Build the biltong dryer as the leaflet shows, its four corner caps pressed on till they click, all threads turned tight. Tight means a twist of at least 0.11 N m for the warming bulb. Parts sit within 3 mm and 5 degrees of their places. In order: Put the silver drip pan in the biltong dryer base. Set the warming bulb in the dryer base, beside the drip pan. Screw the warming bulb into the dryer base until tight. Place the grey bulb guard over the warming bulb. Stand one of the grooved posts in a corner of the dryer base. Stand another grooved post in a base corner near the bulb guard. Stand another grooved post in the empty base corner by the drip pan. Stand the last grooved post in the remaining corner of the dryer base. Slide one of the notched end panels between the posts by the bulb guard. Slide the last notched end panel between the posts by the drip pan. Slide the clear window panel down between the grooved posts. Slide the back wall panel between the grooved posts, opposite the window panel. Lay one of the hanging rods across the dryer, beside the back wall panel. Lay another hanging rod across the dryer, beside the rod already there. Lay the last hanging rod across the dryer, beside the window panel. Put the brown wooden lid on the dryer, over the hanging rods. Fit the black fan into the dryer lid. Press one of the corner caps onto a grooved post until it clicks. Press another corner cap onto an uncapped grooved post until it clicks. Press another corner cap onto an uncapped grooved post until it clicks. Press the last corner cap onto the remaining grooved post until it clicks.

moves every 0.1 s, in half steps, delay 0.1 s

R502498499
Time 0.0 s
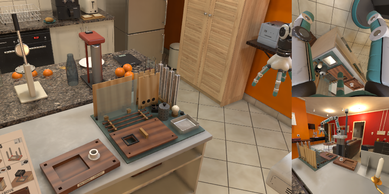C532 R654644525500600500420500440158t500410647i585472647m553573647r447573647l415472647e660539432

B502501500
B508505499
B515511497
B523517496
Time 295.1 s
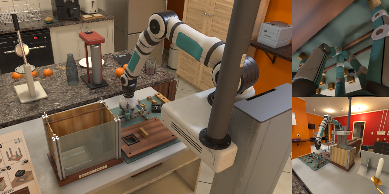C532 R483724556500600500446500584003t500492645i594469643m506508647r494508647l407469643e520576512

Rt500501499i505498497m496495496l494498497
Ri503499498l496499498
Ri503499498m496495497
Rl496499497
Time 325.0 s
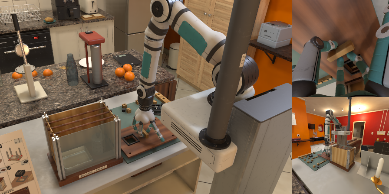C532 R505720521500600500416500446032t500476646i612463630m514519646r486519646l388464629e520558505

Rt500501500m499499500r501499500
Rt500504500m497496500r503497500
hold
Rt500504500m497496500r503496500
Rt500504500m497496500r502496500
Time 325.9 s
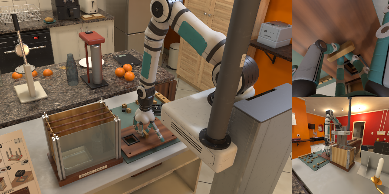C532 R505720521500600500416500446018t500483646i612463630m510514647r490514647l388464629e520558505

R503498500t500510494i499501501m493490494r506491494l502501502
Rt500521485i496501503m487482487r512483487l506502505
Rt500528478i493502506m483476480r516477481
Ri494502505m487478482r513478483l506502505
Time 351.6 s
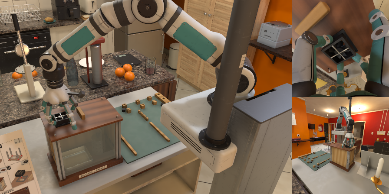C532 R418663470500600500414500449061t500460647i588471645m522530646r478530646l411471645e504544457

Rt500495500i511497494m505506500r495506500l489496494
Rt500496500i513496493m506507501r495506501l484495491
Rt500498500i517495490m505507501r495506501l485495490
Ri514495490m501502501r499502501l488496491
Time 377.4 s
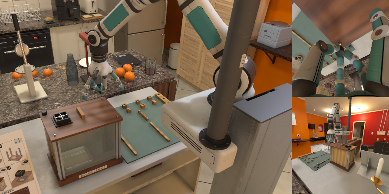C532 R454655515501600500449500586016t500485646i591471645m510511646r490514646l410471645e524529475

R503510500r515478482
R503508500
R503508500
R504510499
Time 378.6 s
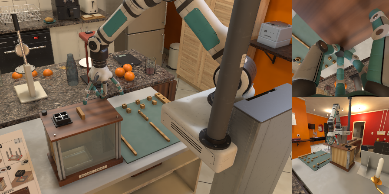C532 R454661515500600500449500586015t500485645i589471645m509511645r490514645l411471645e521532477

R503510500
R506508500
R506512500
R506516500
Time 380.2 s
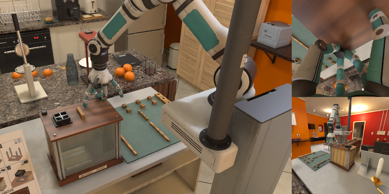C532 R454665515500600500449500586017t500484645i589471645m511511645r490514645l411471645e520534478

R506488500t500498500i502500499m502503500r499502500l498500499
R506466500t500498500r498503500
R514452506t500499500m501503500
R528454511t500499500i503499499r500501500l497499499
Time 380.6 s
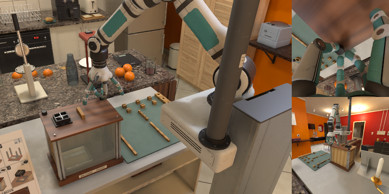C532 R454660515501600500449500586022t500482645i590471644m512514645r488516645l410471644e521532477

R545470523t500498501i510496494m500502501r500500501l489496494
R559486534t500497501i513496492m500502501l487495492
R573502545t500498501i513496492m500502501r499500501l487496492
R585512551t500498501i510497493l489496492
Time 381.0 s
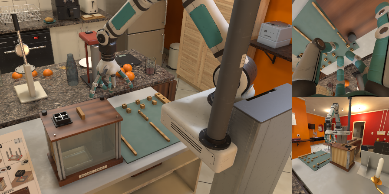C532 R464656521500600500449500586025t500480645i600467638m513516646r488517646l399467638e528527477

R590522554i508497494r499501501l491497493
R590526554i507498494l494498495
R589532552
R586534552
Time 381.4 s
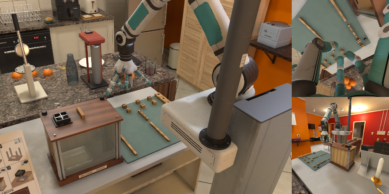C532 R483661533500600500449500586027t500478646i611464631m513517646r487518647l388464630e534525483

R588536551l499500499
R588538551
R586542550
R583544550l498499498
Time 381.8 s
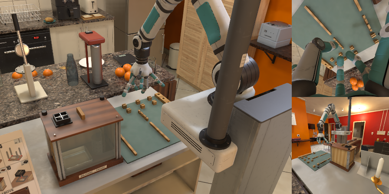C532 R501669544500600500449500586027t500478646i613464629m513517646r487518647l389464631e540528491

R585546548
R583546547
R583548547l499500499
R583550544
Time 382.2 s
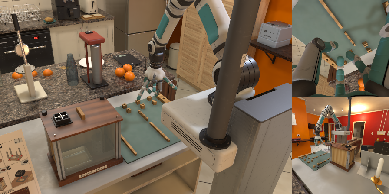C532 R519680555500600500449500586027t500478646i613464629m513517646r487518647l387463629e545533502

R583552544
R581554544
R579556543l498499498
R579556540
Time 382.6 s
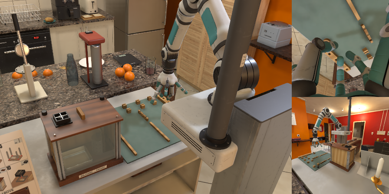C532 R536692565500600500449500586027t500478646i613464629m513517646r487518647l389464631e552541513

R579558540
R579558540l499500499
R575558538
R571556534500498500500
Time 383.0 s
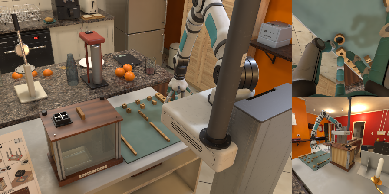C532 R553705574500600500449500586027t500478646i613464629m513517646r487518647l387463629e561552522

R557544526
R540530517
R520514509
hold
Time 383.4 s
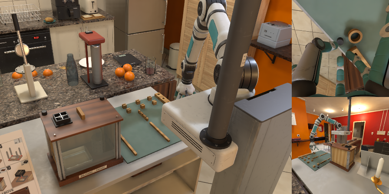C532 R564714580500600499448501586027t500478646i613464629m512517646r487518647l389464631e568562528

hold
hold
hold
hold
R497498497
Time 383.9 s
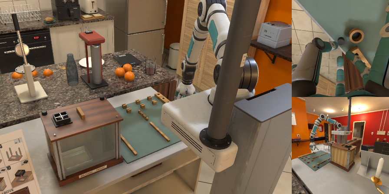C532 R564714580500600500448500586027t500478646i613464629m513517646r487518647l389464631e568563528

hold
hold
hold
R500526497
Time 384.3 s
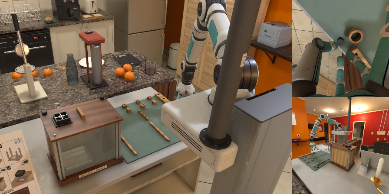C532 R563714580500600500448500586027t500478646i613464629m513517646r487518647l389464631e568563528

R500550497501502501500
R500558497
R501548501
R501528499
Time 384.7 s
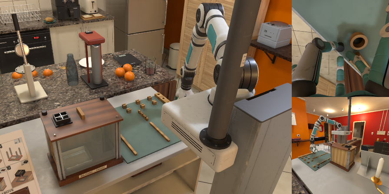C532 R563724580500600500449500586027t500478646i613464629m513517646r487518647l389464631e568570531

hold
R500498497
Rt500501501m499500501r501498500
Rt500504501m498497501r503496500
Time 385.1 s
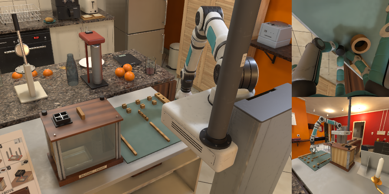C532 R563726580500600500449500586027t500478646i613464629m513517646r487518647l389464631e568573532

Rt500505500m497496500r503496500
Rt500506500m497495500r503496500
Rt500506500m496495500r503495500
Rt500503498m498497498r502497498
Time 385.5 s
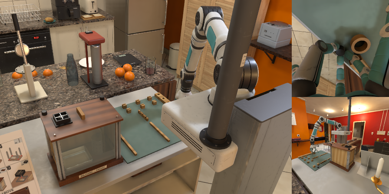C532 R563726580500600500449500586019t500483648i613464629m510514647r490514647l389464631e568573532

Rt500509494i497501503m495493495r505493495l501500500
Rt500515490i494502505m492489491r508489492l504501503
Rt500517490m491488492r509489492l506502505
Ri494502505l505502504
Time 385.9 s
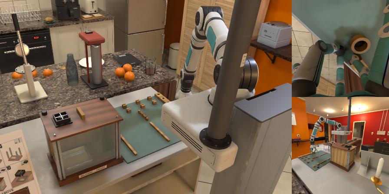C532 R563726580500600500449500586017t500484646i609465632m509513646r490513647l394465635e568573532

Ri494502505l503501503
Ri494502504m492488492l502501501
Rt500515491i494502504l501500500
Ri493502504l502501501
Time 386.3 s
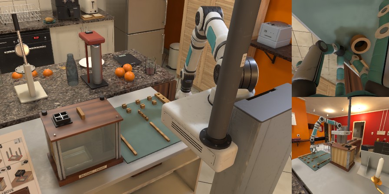C532 R563726580500600500449500586016t500484646i602467638m510513647r491513646l400468640e568573532

Ri493502504l505502503
Ri493502504l506502504
hold
Ri495501503r508488492l504501502
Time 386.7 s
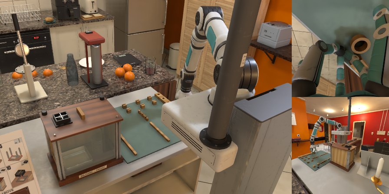C532 R563726580500600500449500586016t500484646i594470642m510513647r491513646l405469643e568573532

Ri495501503l501500500
R500494497
R497474494i498501501l502500501
R489454489
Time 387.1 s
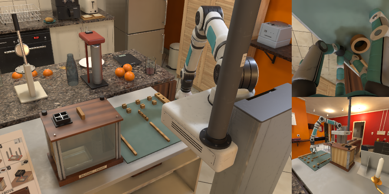C532 R563725579500600500449500586016t500484646i589471645m510513647r490513646l407470643e568573532

R472442474
R455438460
R441434452
R434434445
